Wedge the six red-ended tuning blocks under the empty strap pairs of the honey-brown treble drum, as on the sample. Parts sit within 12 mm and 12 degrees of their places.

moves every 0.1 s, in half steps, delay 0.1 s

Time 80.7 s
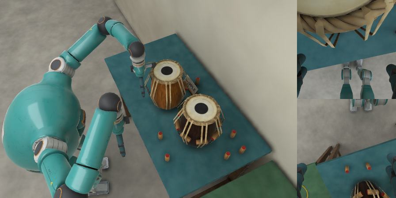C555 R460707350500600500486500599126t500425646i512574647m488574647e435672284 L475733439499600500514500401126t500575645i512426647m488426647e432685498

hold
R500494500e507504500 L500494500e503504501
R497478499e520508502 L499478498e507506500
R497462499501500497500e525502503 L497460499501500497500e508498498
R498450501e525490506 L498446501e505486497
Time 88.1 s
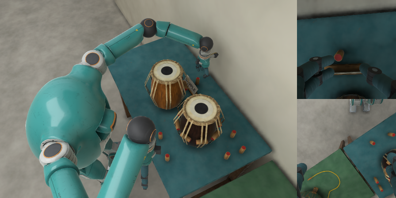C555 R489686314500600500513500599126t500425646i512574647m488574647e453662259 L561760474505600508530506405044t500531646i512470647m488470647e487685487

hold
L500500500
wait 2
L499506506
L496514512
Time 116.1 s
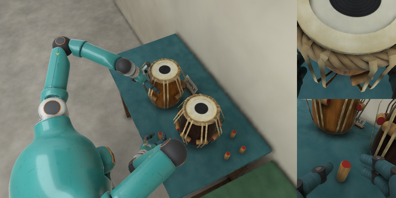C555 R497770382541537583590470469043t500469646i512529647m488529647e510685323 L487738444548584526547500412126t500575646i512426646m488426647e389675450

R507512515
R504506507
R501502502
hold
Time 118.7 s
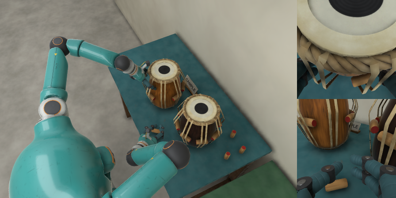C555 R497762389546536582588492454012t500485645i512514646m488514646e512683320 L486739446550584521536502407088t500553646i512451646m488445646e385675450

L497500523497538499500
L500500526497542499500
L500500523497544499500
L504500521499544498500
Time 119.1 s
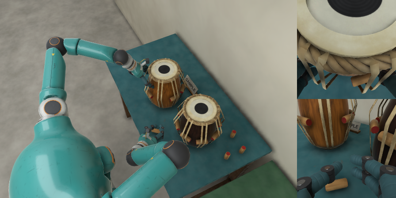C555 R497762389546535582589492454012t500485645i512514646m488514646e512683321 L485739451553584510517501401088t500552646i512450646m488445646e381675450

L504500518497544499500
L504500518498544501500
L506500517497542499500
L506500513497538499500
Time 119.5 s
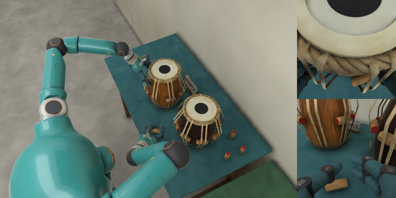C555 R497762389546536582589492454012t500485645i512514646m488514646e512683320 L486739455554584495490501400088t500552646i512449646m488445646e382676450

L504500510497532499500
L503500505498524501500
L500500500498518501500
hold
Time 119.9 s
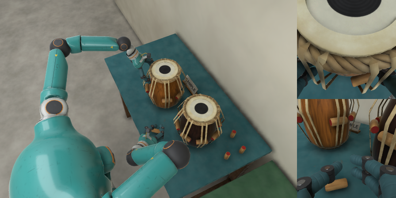C555 R497762389546536582589492454012t500485645i512514646m488514646e512683320 L487739458553584486473501404088t500552646i512449646m488444646e384678451

hold
L497500495498506501500t500477499i500527498m500528499
Lt500489500i500514500m500514501
L497498495t500501500i500499500m500501500
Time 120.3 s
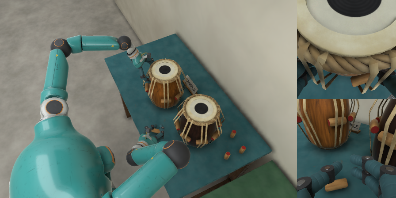C555 R497762389546536582589492454012t500485645i512514646m488514646e512683320 L487739459552584484470501405088t500552646i512449646m488444646e385678451

Lt500502500i500498500m500499500
Lt500503500i500498500m500499500
Lt500504500i500498500m500499500
Lt500510501i500490501m500494501
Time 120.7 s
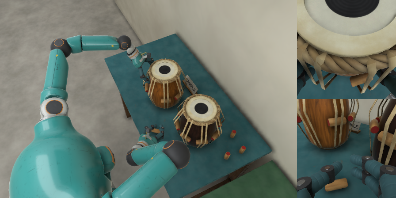C555 R497762389546536582589492454012t500485645i512514646m488514646e512683320 L487738458552584483469500405094t500554645i512445645m488440646e385678451

Lt500518500i500480500m500485500
Lt500516500i500478499m500488501
Li500489500m500492500
Lt500505500i500499501m500499501
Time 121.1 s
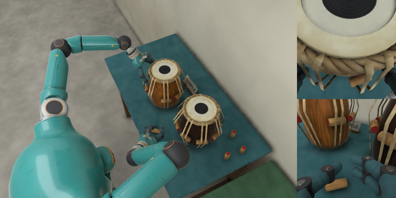C555 R497762389546535582589492454012t500485645i512514646m488514646e512683320 L487738458552584482468500405126t500570646i512427646m488427646e385678451

hold
hold
R503502501500506507500t500491500i500509500m500509500
R507502500499512514500t500485500i500516500m500516500
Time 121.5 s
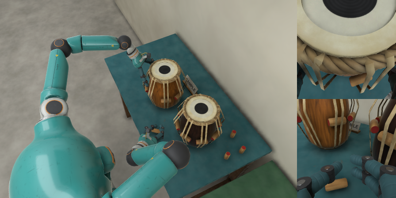C555 R497762389546536582589492454012t500485645i512514646m488514646e512683320 L487738458552584482468500405126t500575646i512425646m488426647e385678451

R511504503500520526500
R514506503499526536500
R514506503499532545500
R511504503500536549500m500501500
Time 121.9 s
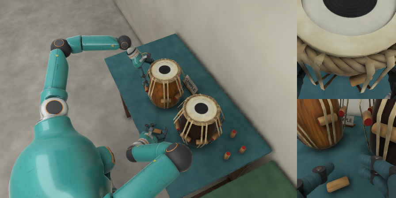C555 R499763389549544575581507442040t500471645i512528647m488528646e514684318 L487738458552584482468500405126t500575646i512426647m488426647e385678451

R507502503501538551500
R499500503501538551500
R495496503504538552500
R490494504505540551500
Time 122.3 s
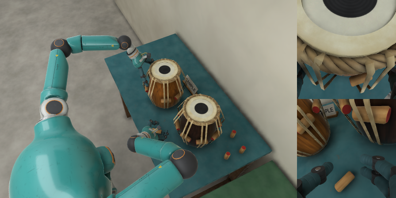C555 R500764389548562562554534423043t500470645i512530647m488530646e518685313 L487738458552584482468500405126t500575646i512426647m488426647e385678451

R488494503504540549500
R483492503504540549500
R479492504504542549500
R477490505503544547500
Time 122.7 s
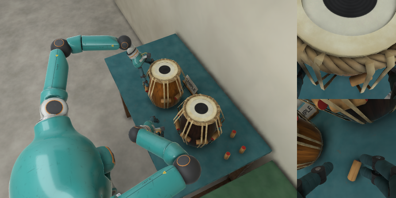C555 R497764389539577551513551415043t500470645i512530647m488530646e520687309 L487738458552584482468500405126t500575646i512426647m488426647e385678451

R477492505502544546500
R475492506503546543500
R477496505501550539500
R477496505499552536500
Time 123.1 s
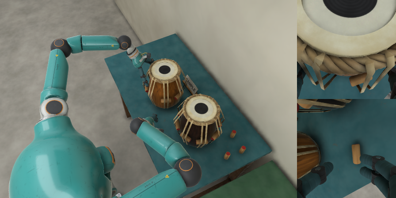C555 R492762390526586543467550420043t500470645i512530647m488530646e521691308 L487738458552584482468500405126t500575646i512426647m488426647e385678451

R482500504499554533500
R484502505500556531500
R487506506498558527500
R490506506497558525500
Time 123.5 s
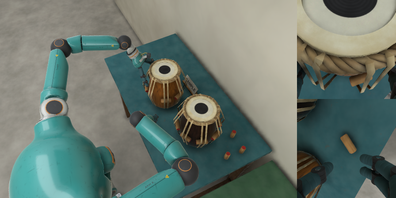C555 R488762391519592534427536442043t500470645i512530647m488530646e519697311 L487738458552584482468500405126t500575646i512426647m488426647e385678451

R493508507497560523500
R494508506498562520500
R495508508498562515500
R496508509498562515500
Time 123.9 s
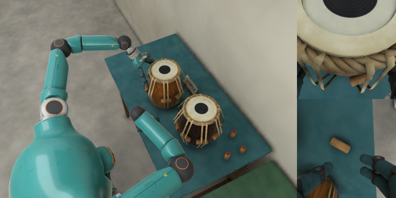C555 R486764392516596524404521480043t500470645i512530647m488530646e516702315 L487738458552584482468500405126t500575646i512426647m488426647e385678451

R499508510499562514500
R502506511499562514500
R502506511501562513500
R500506512500564512500
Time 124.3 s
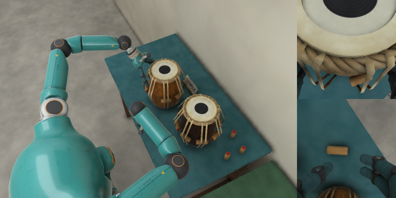C555 R485765393515597516404511525043t500470645i512530647m488530646e512706319 L487738458552584482468500405126t500575646i512426647m488426647e385678451

R500508512500564512500
R500506512500564512500e485508514
R502506511500564512500
R500504512499564510500
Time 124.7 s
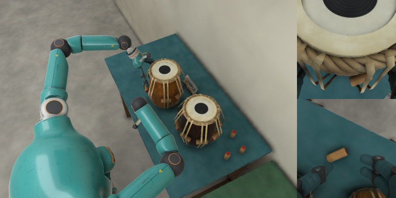C555 R485767396513599510426503567043t500470645i512530647m488530646e509709322 L487738458552584482468500405126t500575646i512426647m488426647e385678451

R499506510499562510500
R499506510501562509500
R501506509501558509500
R500504507500550507500
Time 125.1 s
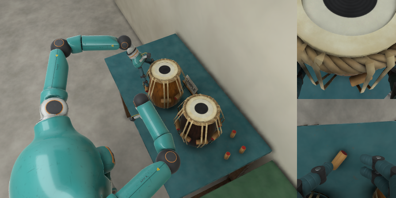C555 R485768398509599505464499593043t500470645i512530647m488530646e505711325 L487738458552584482468500405126t500575646i512426647m488426647e385678451

R499502506499538506500
R499502503499524503500
R498502501499512503500
hold
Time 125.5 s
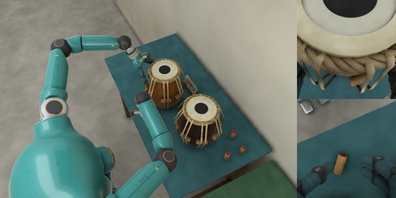C555 R485769399506600502494498600043t500470645i512530647m488530646e503713326 L487738458552584482468500405126t500575646i512426647m488426647e385678451

R500500500500500500500
hold
hold
R502506499
R503514498
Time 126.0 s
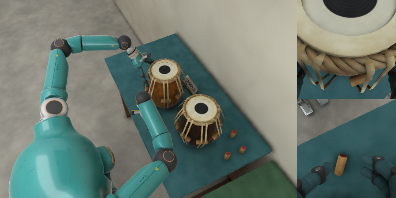C555 R485769399506600502495499600043t500470645i512530647m488530646e503714326 L487738458552584482468500405126t500575646i512426647m488426647e385678451

R504528495
R505538492
R506544491
R507544493e502516492
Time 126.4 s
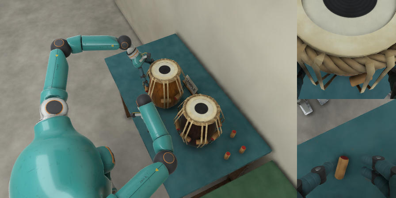C555 R485774398506600502494499600043t500470645i512530647m488530646e503716325 L487738458552584482468500405126t500575646i512426647m488426647e385678451

R506538494
R505532497
R503522498
R502514499
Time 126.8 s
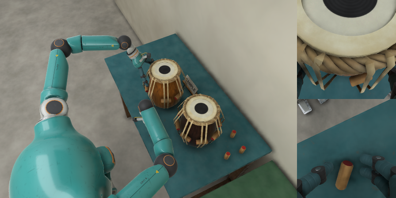C555 R487783396506600502494499600043t500470645i512530647m488530646e503720324 L487738458552584482468500405126t500575646i512426647m488426647e385678451

R502506499
hold
hold
R500502500t500508500i500492500m500492500
Rt500512500i500488500m500488500
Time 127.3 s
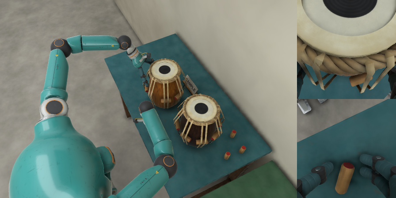C555 R487785396506600502494499600043t500470645i512530647m488530646e503721323 L487738458552584482468500405126t500575646i512426647m488426647e385678451

R500502500t500512500i500488500m500488500
Rt500502500i500499500m500499500
Rt500507497i500494498m500494498
Rt500503500i500496500m500497500
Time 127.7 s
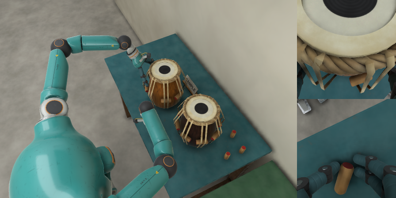C555 R487785396506600502494499600022t500480645i512520647m488520647e503721323 L487738458552584482468500405126t500575646i512426647m488426647e385678451

Rt500507498i500494499m500494499
Rt500514494i500489496m500488496
R500490500t500523488i500483492m500480491
R500478500500498500500t500521489
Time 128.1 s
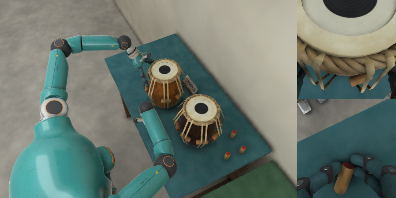C555 R487785396506600502494499600014t500485644i512513645m488518646e503721323 L487738458552584482468500405126t500575646i512426647m488426647e385678451

R502466499500490500500t500518492i500491497m500477491
R502462496499478498500t500514494i500497500m500475490
R503460493496462498500t500513495i500500501
R501464490496450498500t500512495m500477491
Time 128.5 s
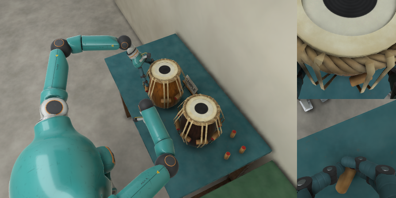C555 R488778396506600502483499599004t500490642i512500640m488521647e505716323 L487738458552584482468500405126t500575646i512426647m488426647e385678451

R497470488495442496500t500510496i500502501m500479493
R496476486493438493500t500508497i500503502m500481494
R493478485492436486500t500507497i500504502m500483494
R489480486492438484500t500505498i500505502m500484494
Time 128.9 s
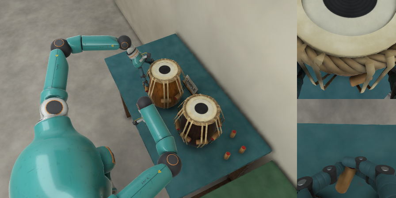C555 R487772393509600501448504585005t500489643i512502641m488520647e507713323 L487738458552584482468500405126t500575646i512426647m488426647e385678451

R488482484490438480500t500504499i500505502m500486495e502466508
R488484484490440476500t500503499i500504502e499464510
R488484488492442472500m500485495e496466512
R488484491493444469500t500506498
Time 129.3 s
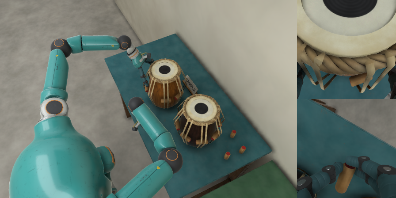C555 R485768390523597501417519552009t500486644i512507643m488519647e508706324 L487738458552584482468500405126t500575646i512426647m488426647e385678451

R488484496492446467500m500487496
R491484501494448464500m500488496
R494482506494450459500i500501500
R496482509494452456500t500506498m500490497
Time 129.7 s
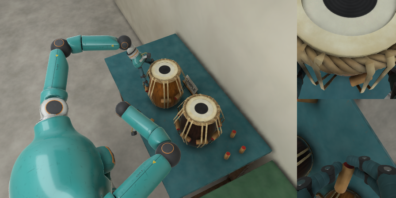C555 R484763390547588511412546510010t500485645i512508644m488518647e504697329 L487738458552584482468500405126t500575646i512426647m488426647e385678451

R499480517498456454500i500502501
R503480524499458452500t500505498
R510478531496460448500
R517478536497464445500
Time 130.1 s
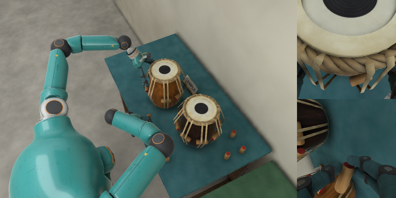C555 R484759394566571526430570485011t500485645i512509645m488518647e499692334 L487738458552584482468500405126t500575646i512426647m488426647e385678451

R522476540497470445500
R528476542496472444500
R530474541497476445500t500505499
R527476537496482451500i500501500
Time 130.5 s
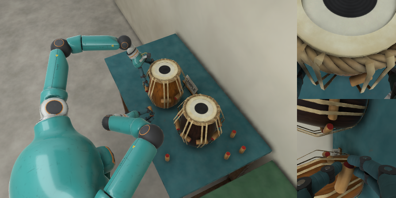C555 R489753403581541542470590469012t500485645i512510645m488518647e490687340 L487738458552584482468500405126t500575646i512426647m488426647e385678451

R522482529497488464500
R513488518500492477500t500505498m500492497
R507494507500496488500t500504498i500501500
Rt500503499i500502501m500493498
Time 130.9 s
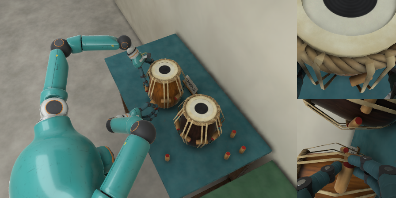C555 R494748409585518550501594466012t500484646i512510645m488518647e483686343 L487738458552584482468500405126t500575646i512426647m488426647e385678451

hold
R500500500t500505498i500500501m500492497
R501500502500500500500t500506498i500499500
R504498507e495496503
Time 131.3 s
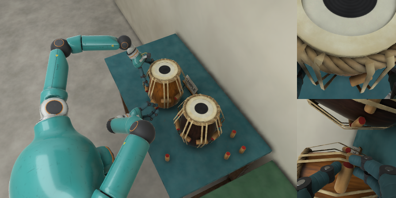C555 R494748409585517550501594466014t500484646i512512646m488517647e483686343 L487738458552584482468500405126t500575646i512426647m488426647e385678451

R508498514499498498500e496490500
R515498524496494498500m500492498
R520496532496492498500t500505499
R516500534497488499500m500493498
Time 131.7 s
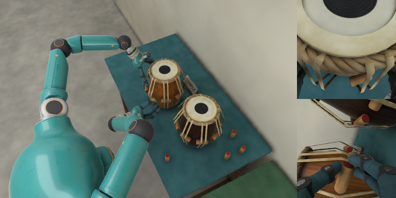C555 R496747412584517552503594465013t500484646i512511646m488517647e482685343 L487738458552584483468500405126t500575646i512426647m488426647e385678451

R506500534498484501500t500504499i500501500
R499500529500480500500t500503499m500494498
R494500525500478500500i500502501
R491500524500478500500t500502499m500495499
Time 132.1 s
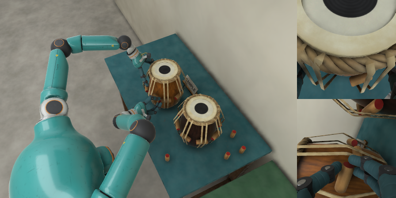C555 R498747420577517562508593464013t500484646i512511646m488518647e484684342 L487738458552584482468500405126t500575646i512426647m488426647e385678451

R490498522500478500500i500502501m500496499
R490500518500480500500t500502499
R491502515500486500500
R493508511500492500500t500502499i500501500
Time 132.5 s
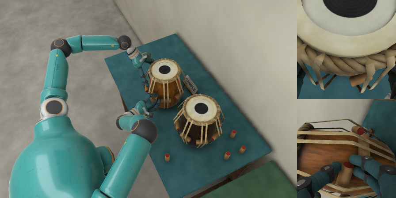C555 R496747425568517572513593465015t500483646i512513647m488518647e485682341 L487738458552584482468500405126t500575646i512426647m488426647e385678451

R495514508
R498522504500502500500t500503499
R498524501500504500500t500504498i500499499m500494498
R500524500500504500500t500505498i500498499m500493498
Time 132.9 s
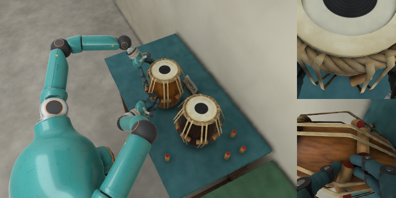C555 R495750427565517574514593466015t500483646i512514647m488518647e485685342 L487738458552584482468500405126t500575646i512426647m488426647e385678451

R500520500t500506498
R500516500t500507498i500497499m500492497
R501510502i500497499m500491497
R501504502
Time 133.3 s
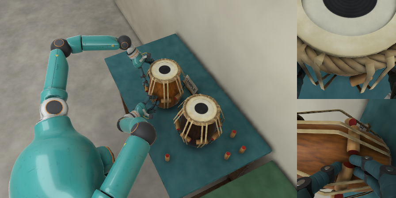C555 R495754427567517572513593466013t500485645i512512646m488518647e484689343 L487738458552584482468500405126t500575646i512426647m488426647e385678451

R498502501i500499500m500492497
Rt500505498
Rt500504499i500501501m500493498
Rt500503499i500501500m500495498 L498500501
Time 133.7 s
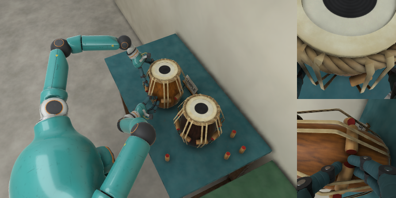C555 R495755427567517573513593466012t500485645i512510645m488518647e484690343 L487738458552584482468500405126t500575646i512426647m488426647e385678451

Rt500501500m500498500 L495492503
R499500498t500499500m500501500 L489482505
R493500493t500498500i500502500m500502500 L481468507
R491498485t500497500i500503500m500503500 L473456510
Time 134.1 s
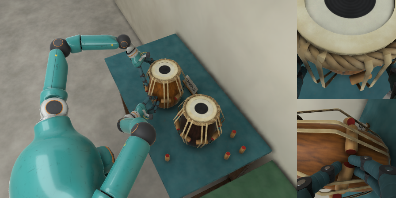C555 R494755427567517573513593466014t500484646i512511645m488519648e484690343 L486737458552584482468500405126t500575646i512426647m488426647e384678451

R484494470t500496500i500505500m500504500 L468450505500496500500
R481488453t500488500i500514501m500511500e505472497 L468452501500490500500
R485476437499498506500t500488500i500515501m500509499 L469458488500480500500
R493462424500494512500i500513501m500506499 L474466476500468500500
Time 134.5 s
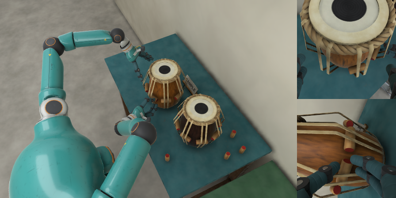C555 R491754420566517573513593466024t500479646i512516645m488524647e484687342 L479727460552584484471500404126t500575646i512426647m488426647e377674449

R510444417502488518500 L481474465500458500500
R524432413502482522500 L486484455498454501500
R535422411501480528500 L496492448498452501500
R541420409500478531500e581390368 L504500446498450501500
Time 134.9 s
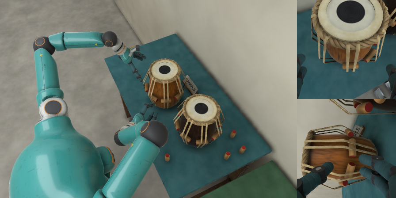C555 R493741401555526579503594467042t500470646i512529646m488529647e502665326 L475721452554584502504500400126t500575646i512426647m488426647e369670446

R545428409500476531500 L513506448499450498500
R549436407498476527500 L520512452499452498500
R553456402493474523500 L526522465500462500500e558506514
R557472402490472518500 L527528479500472500500e558506511
